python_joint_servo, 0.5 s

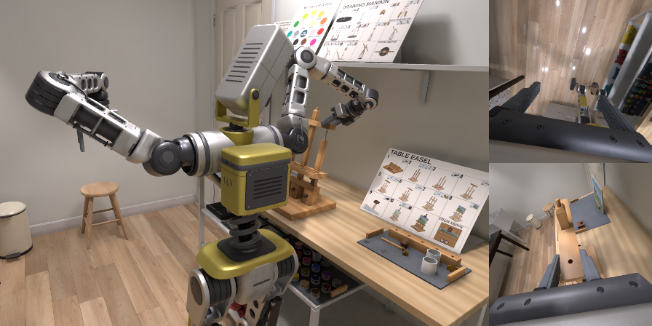R joints 158 18 74 111 -111 -101 57, 186 -534 372, 81 12 -58, 0 -98 -21, 36. L joints -20 126 35 105 125 -90 32, 382 315 329, 0 0 -100, 0 -100 0, 110. Torso joints 465. Base. Camera -783 502 612, 80 -52 -29, -54 -84 3
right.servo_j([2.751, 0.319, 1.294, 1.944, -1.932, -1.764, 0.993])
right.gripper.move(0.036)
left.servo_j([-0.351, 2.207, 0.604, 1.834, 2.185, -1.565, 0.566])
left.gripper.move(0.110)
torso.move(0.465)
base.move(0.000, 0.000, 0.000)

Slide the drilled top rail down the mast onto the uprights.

right.servo_j([2.742, 0.333, 1.304, 1.967, -1.930, -1.750, 0.967])
right.gripper.move(0.000)
